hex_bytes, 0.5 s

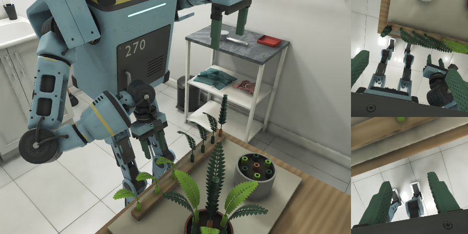R -68 649 645, 17 97 -20, -74 -1 -67, 51. L 136 276 685, 0 100 0, -65 0 -76, 110. Base. Camera 730, 0 62 79, 100 0 0

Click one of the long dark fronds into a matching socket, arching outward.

8BF5C68527C5C50891C1C800800800800800800000800800800
